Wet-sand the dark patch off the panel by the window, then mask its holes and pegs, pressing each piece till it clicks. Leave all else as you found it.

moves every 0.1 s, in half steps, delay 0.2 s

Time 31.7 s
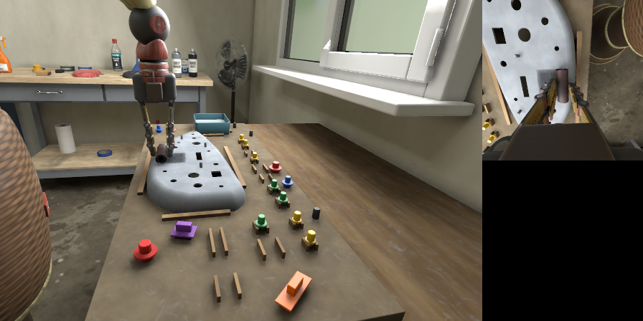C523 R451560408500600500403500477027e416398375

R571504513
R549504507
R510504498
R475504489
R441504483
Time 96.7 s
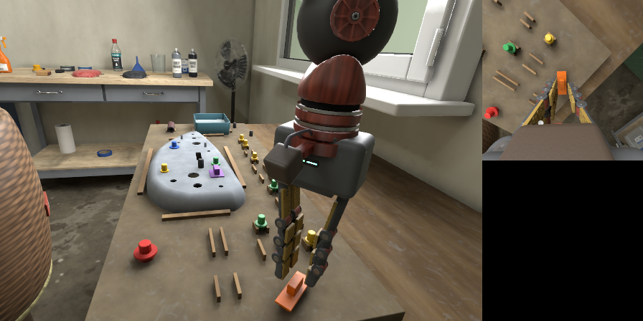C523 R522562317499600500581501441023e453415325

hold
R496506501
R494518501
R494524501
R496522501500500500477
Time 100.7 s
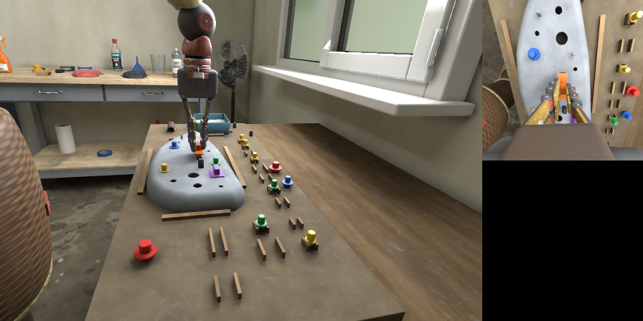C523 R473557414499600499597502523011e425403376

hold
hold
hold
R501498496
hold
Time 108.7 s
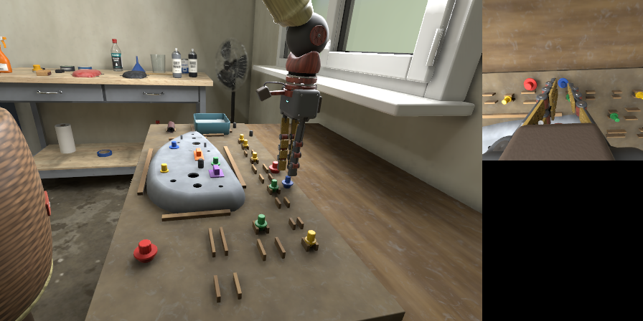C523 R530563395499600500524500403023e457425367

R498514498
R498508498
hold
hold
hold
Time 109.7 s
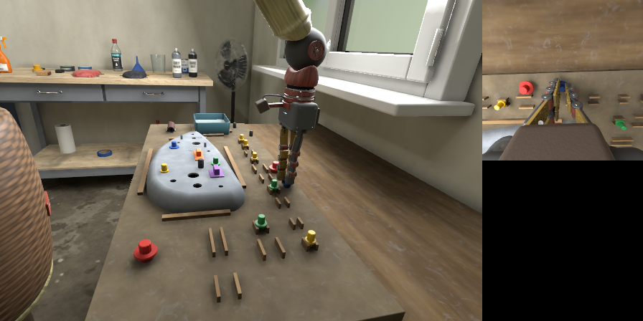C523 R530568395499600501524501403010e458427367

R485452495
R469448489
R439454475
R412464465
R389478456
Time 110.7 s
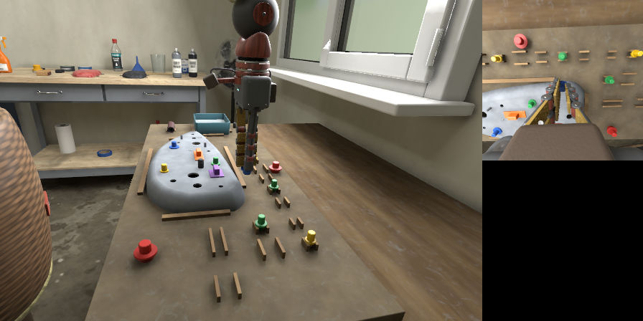C523 R499556381500600501523501403010e436403358

R421504469
R444504478
R471504488
hold
hold
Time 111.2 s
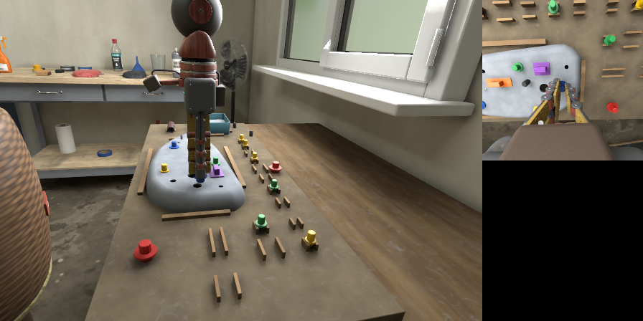C523 R479557373499600501523501403010e428398354

hold
hold
hold
hold
hold
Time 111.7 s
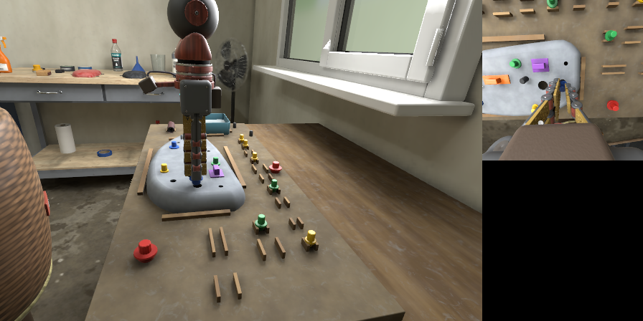C523 R479557373499600501523501403010e428398354

R500500500
R502502502
R502506502
R500508500
R498510498
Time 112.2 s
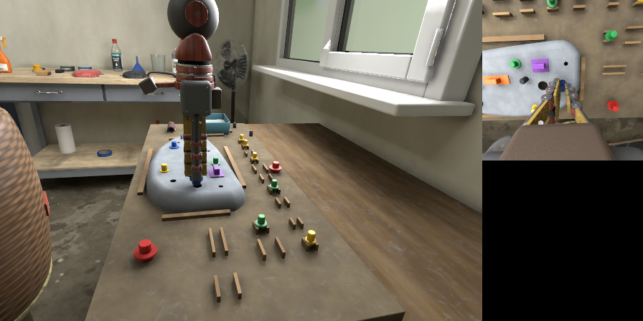C523 R479558373499600501523501403010e429399355

R498512498
R495520497
R493526497
R491530498
R487538497
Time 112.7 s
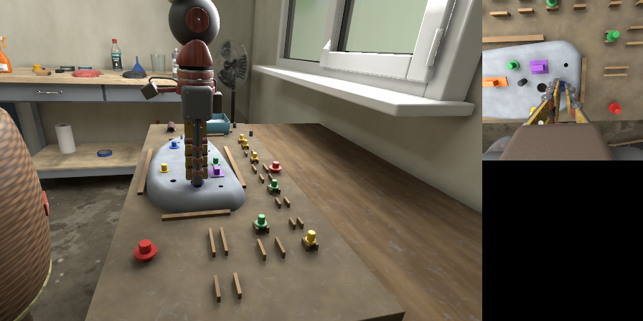C523 R479560373499600501523501403010e431401355

R487538495
R485542495
hold
R485544495
hold
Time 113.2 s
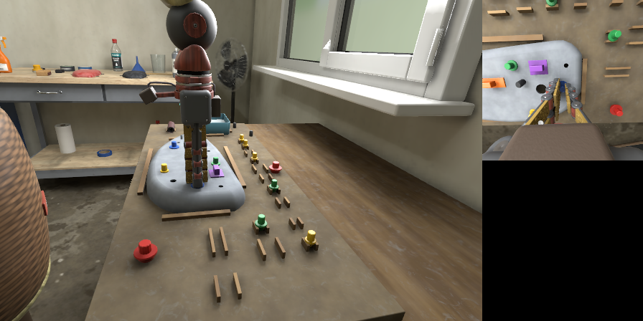C523 R479562373501600501524501403010e431402356

hold
R489522496
R496506499499500504513
R496500499
R496496499
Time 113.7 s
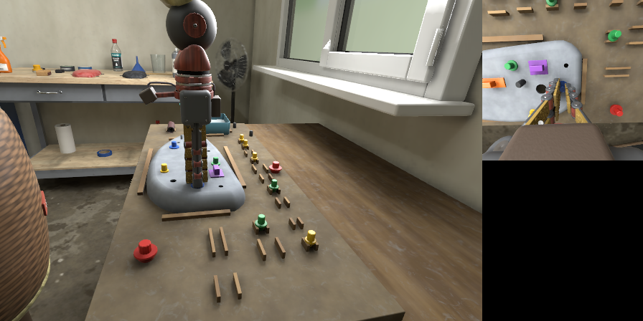C523 R479562373500600501524501403010e431401356

hold
hold
R498496498
hold
hold
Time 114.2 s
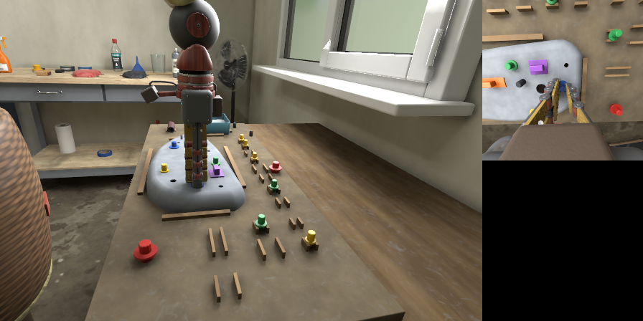C523 R479561373499600500524501403022e431401356

hold
hold
hold
hold
hold
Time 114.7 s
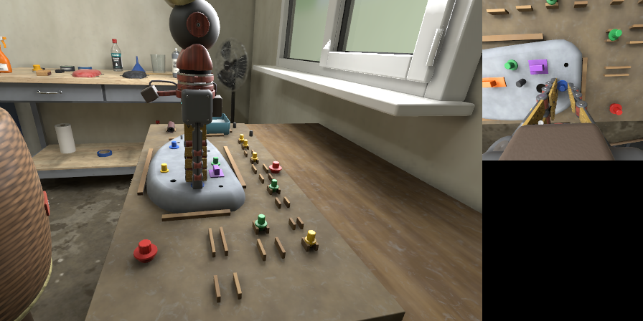C523 R479561373499600500523501403023e431401356

R500498498
hold
hold
hold
R498482498
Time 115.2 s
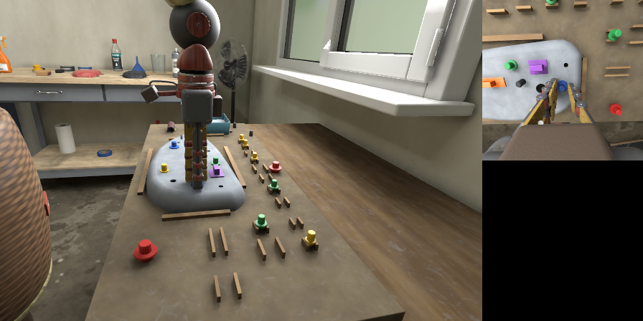C523 R479561373499600500524501403023e431401355

R502468498
R521464485
R544474469
R576486454
R597494441
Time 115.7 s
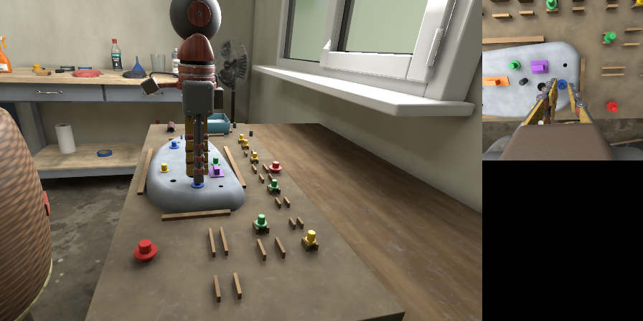C523 R482556371499600501524501403023e430399353

R610498432
R613498429500500498500
R611498431
R610500432
R604506435
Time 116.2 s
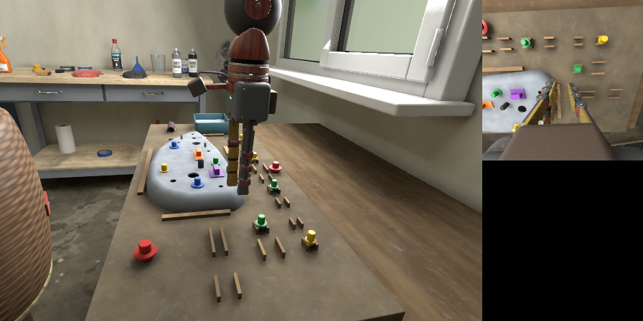C523 R508556356498600501524502403023e444406345

R595514441
R570524457
R543526474
R516518490
hold
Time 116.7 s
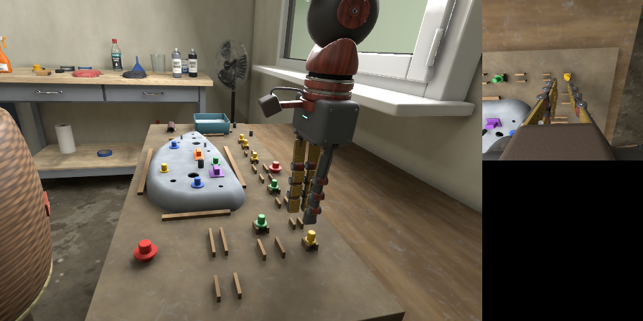C523 R531560342498600502524502403023e457418338

hold
hold
hold
hold
hold
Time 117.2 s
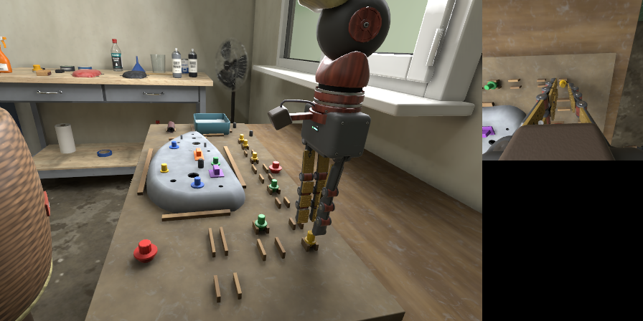C523 R533561342499600501524501403023e458419338

hold
R496494501
hold
hold
hold
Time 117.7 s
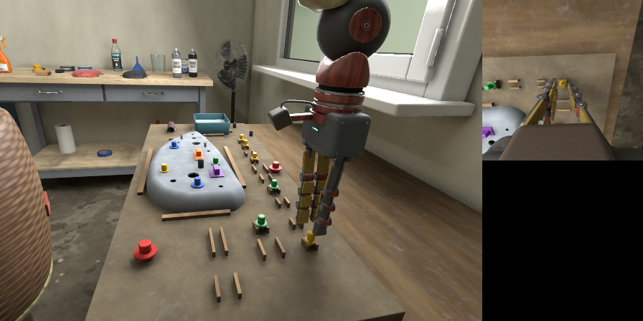C523 R533561342499600501524501403023e457419338

R498506500
R498518498
R496524499
R496522499500500500477
R496516501
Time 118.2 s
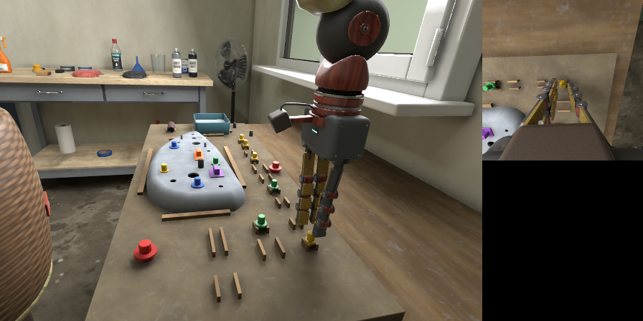C523 R533564342499600501524501403023e459421338

R496508501
hold
hold
hold
R498498500
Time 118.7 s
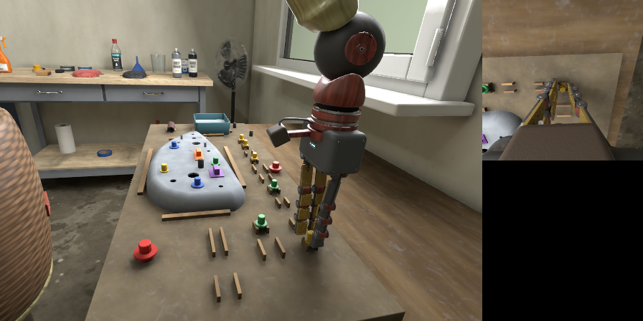C523 R533567342499600501524501403019e460422338

hold
hold
hold
hold
R496484501
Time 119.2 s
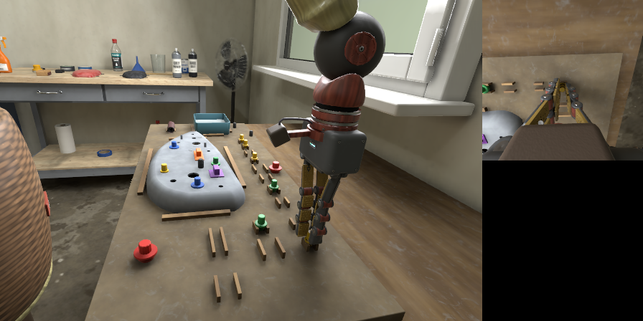C523 R533567342499600501524501403010e460423338

R494470501
R487454507
R473452518
R451456538
R428466553
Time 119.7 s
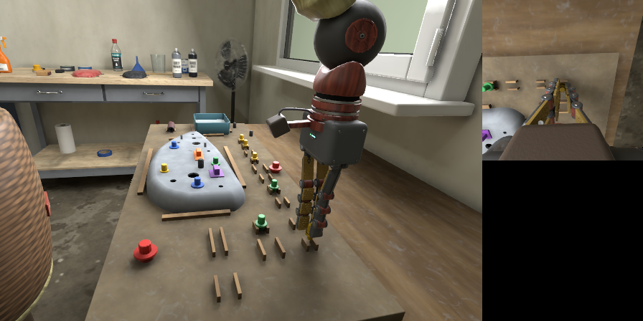C523 R531562342499600501524501403010e456417339

R413478567
R406486573
R402494574
R404494573
R411498568
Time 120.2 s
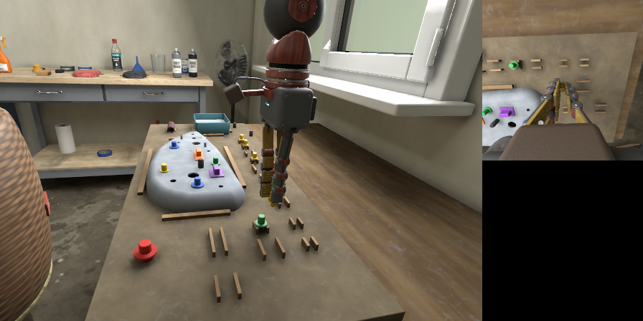C523 R512556357500600500524500403010e443406347

R420498562
R437502547
R457504535
R477504518
R491500504
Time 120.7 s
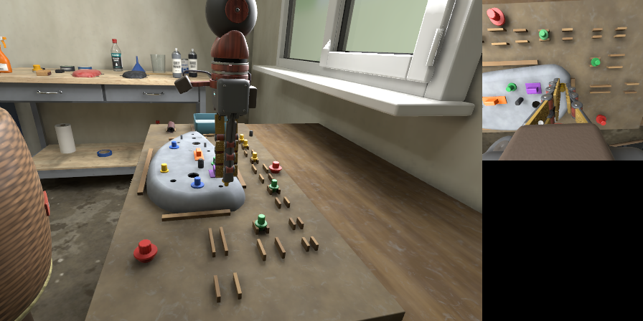C523 R493556372500600500524500403010e434402354

hold
hold
hold
R498498500
hold
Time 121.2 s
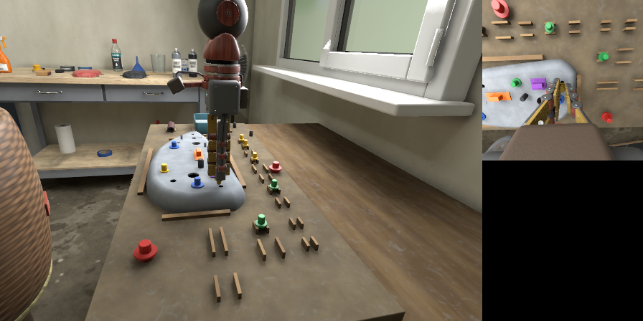C523 R491557373499600501523501403010e434402355

hold
R500498500
hold
hold
hold
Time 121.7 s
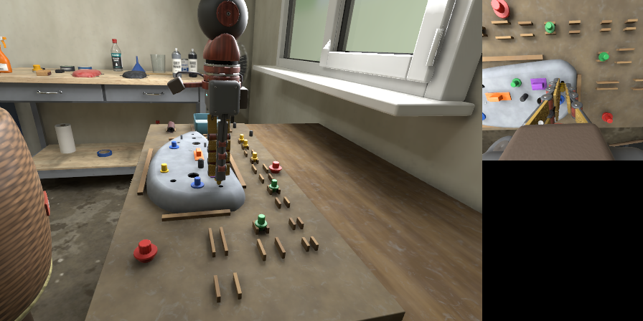C523 R491557374499600501524501403010e434402355

hold
hold
hold
hold
hold
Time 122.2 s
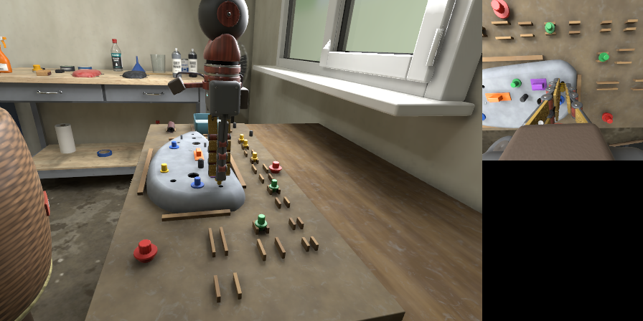C523 R491557374499600501524501403010e434402355

R498496498
hold
hold
hold
hold
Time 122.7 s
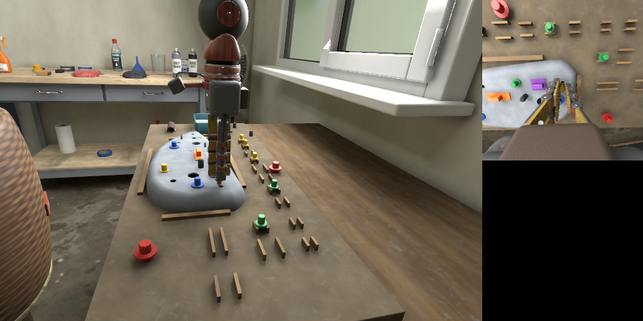C523 R491557374499600501524501403010e434402355

hold
R502500500
R504502501
R502504502
R500506500
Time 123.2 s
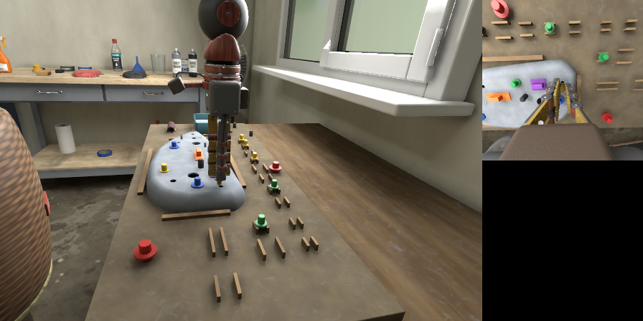C523 R491557374499600501524501403010e435402355

R498510498
R498514498
R495518497
R493526497
R491532496
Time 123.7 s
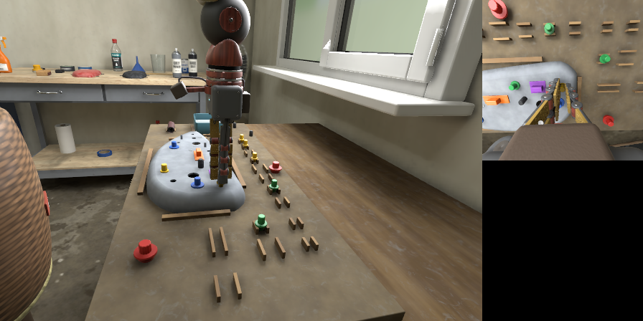C523 R492560374499600501524501403010e436404355

R487538497
R487540495
R485542495
R485544495
hold
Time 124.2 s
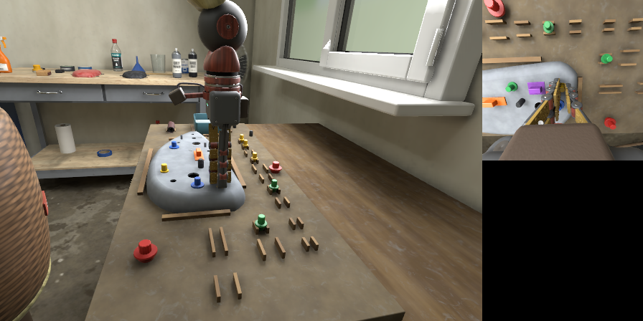C523 R492562374500600501524501403010e438405356

hold
R491522496
R495506497499500504513
R496500499
R496496499
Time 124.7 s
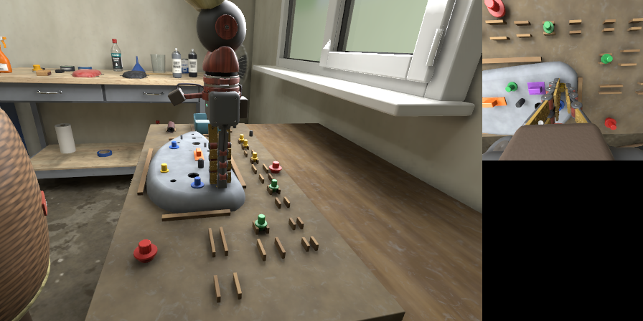C523 R492562374500600501524501403010e437405356

hold
hold
hold
hold
R500496498
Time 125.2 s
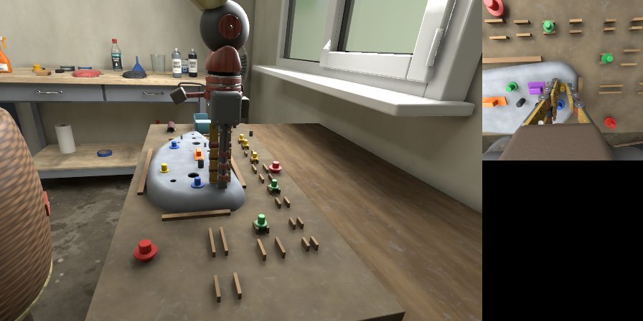C523 R491562374499600500524501403023e437405356

hold
hold
hold
hold
R498480500
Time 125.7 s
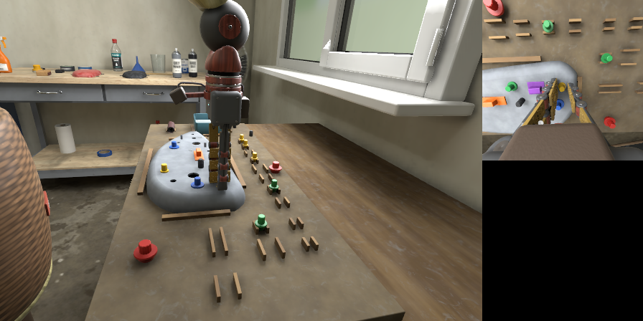C523 R492561373499600500523501403023e437405355

R499466496
R514462482
R530474462
R556486440
R568498423
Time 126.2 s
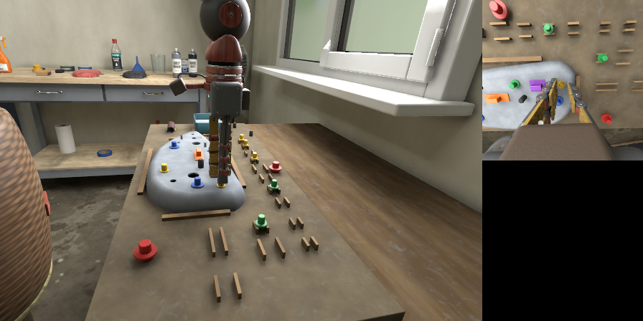C523 R493556371499600501524501403023e435402353

R574506419
R563514426
R544524449
R522528470
R506520490
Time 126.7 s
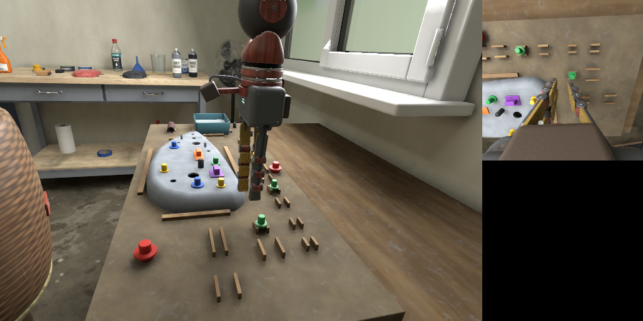C523 R510558354498600501524502403023e445408344

hold
hold
hold
hold
hold
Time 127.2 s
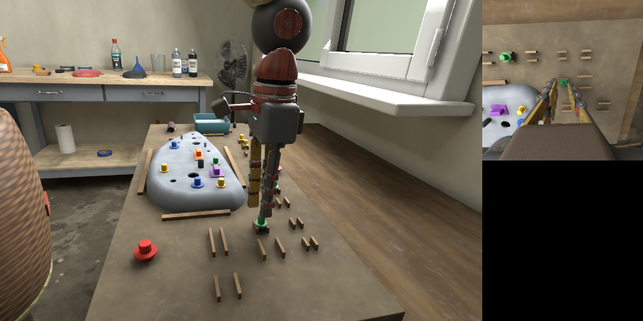C523 R512561352499600501524501403023e447410343

R498508498
R498518498
R498526498
R498522500500500498477
R498514500
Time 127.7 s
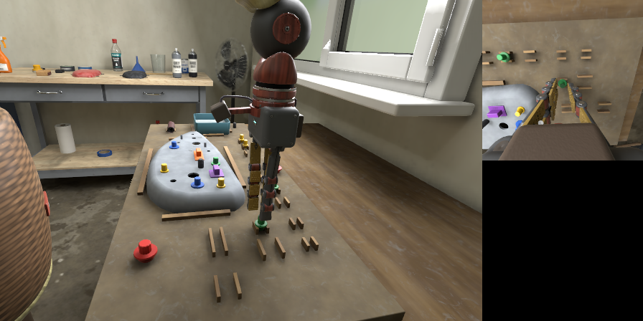C523 R512564351499600501524501403023e449412344

R496506501
R498500500
hold
hold
hold
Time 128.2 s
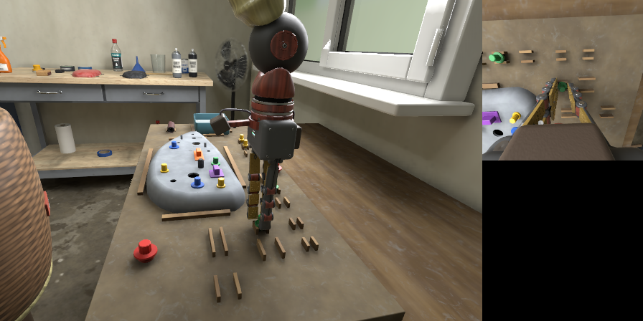C523 R512568351499600500524501403018e450414344

hold
hold
hold
R496484501
R496470501
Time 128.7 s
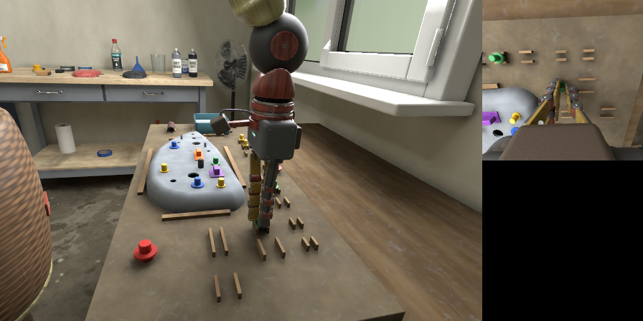C523 R512568351499600500524501403010e450414344

R489446505
R476432512
R451428526
R423438540500500502500
R400456554
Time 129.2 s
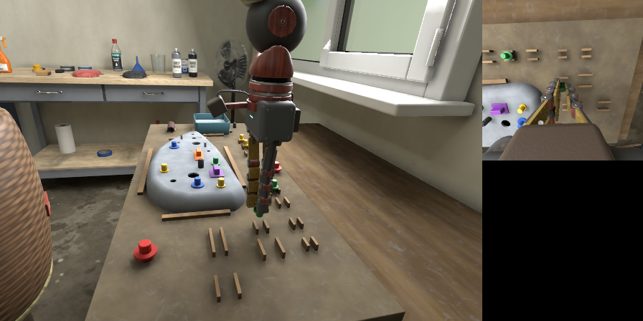C523 R510557353500600501524501403010e441405344

R389474562
R382492566
R384502566
R387514561
R400522554
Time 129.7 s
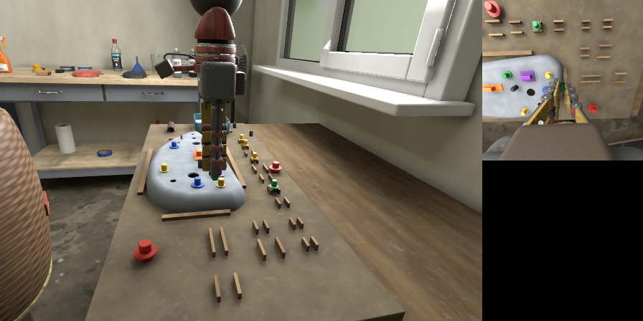C523 R484550367500600500524500403010e424394351

R427532537
R458534522
R483526508
hold
hold
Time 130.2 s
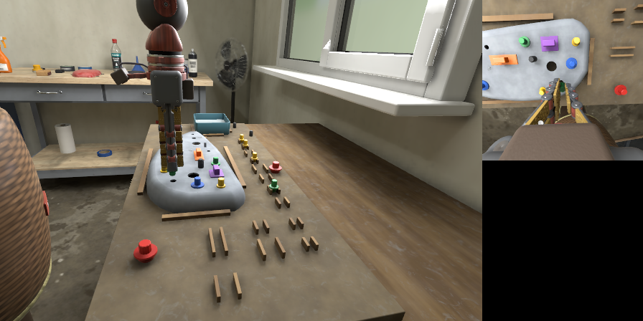C523 R465557377499600500524500403010e420395357

hold
hold
hold
hold
hold
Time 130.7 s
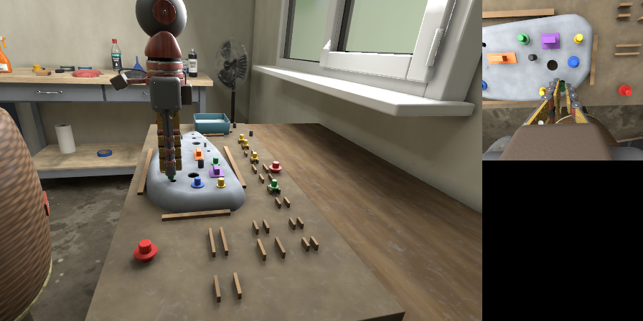C523 R465557377499600500524501403010e421395357

hold
R502498500
R504500501
R504500499
R502500498
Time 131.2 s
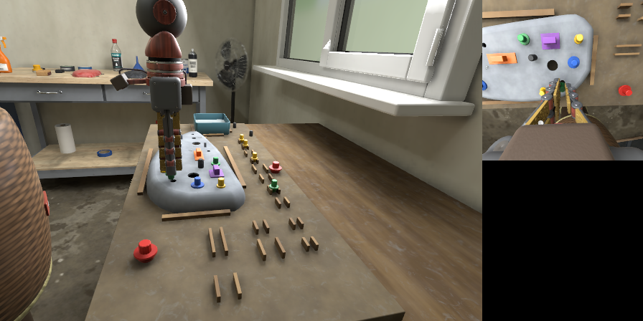C523 R465557377499600500524501403010e421396357

R500504498
R498508498
R498512498
R498514498
R495520497
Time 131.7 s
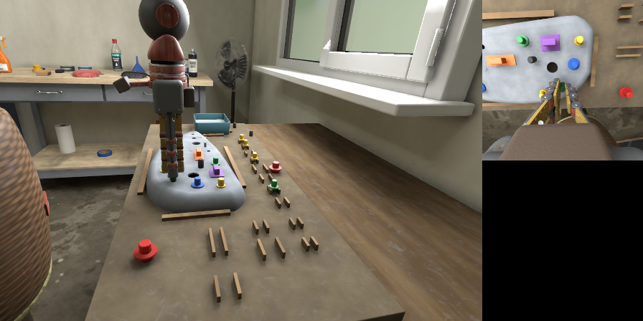C523 R466559377499600500524501403010e422397357

R493526497
R491530496
R488540494
R488542494
R486542493
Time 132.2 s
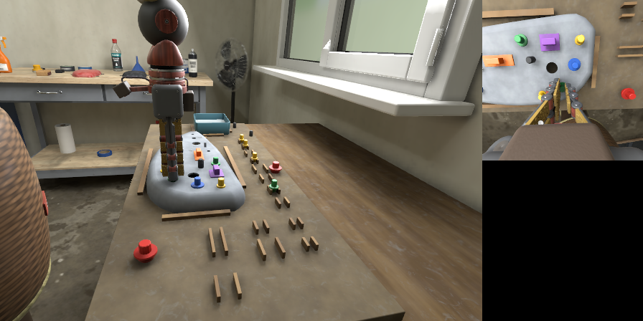C523 R466562377500600501523501403010e424399358

R486544493
hold
hold
R491524496
R495506497499500504513
